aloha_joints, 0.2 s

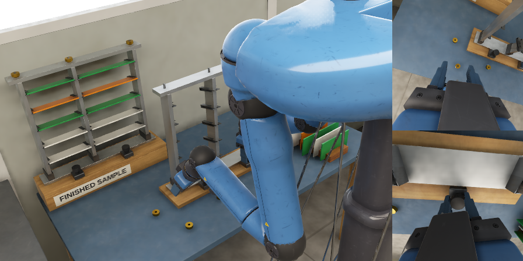R joints -2 27 53 0 -79 -13, 583 -200 57, 1 0 -100, 25 -97 0, 32. L joints 3 -22 133 0 -76 7, 416 231 232, 58 3 -81, 15 -99 7, 48. Torso joints 679. Base. Camera -484 733 1074, 72 -46 -52, -58 -81 -7
[0.045, -0.386, 2.328, -0.002, -1.323, 0.130, 0.52, -0.029, 0.465, 0.917, 0.001, -1.370, -0.227, 0.35, 0.679, 0.000, 0.000, 0.000]

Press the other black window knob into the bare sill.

[0.043, -0.386, 2.329, -0.004, -1.324, 0.131, 0.52, -0.027, 0.457, 0.918, 0.001, -1.372, -0.229, 0.24, 0.679, 0.000, 0.000, 0.001]
